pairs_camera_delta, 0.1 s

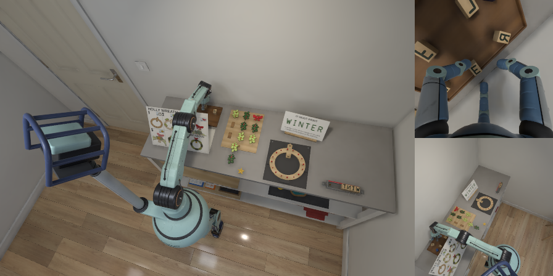R -38 -252 1695, -7 23 97, -7 -97 23, 54, tips 0 -35 147, 31 18 147, -30 18 147. Base. Camera 2266, -17 -47 -87

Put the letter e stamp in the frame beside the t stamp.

position x=+6 y=+2 z=+10 rotation rx=+0.1 ry=+0.0 rz=-0.1 grip=+1 thumb thumb_x=+0 thumb_y=+0 thumb_z=+0 index index_x=+0 index_y=+0 index_z=+0 middle middle_x=-1 middle_y=+1 middle_z=+0 | base forward=+0 left=+0 turn_left=+0.0
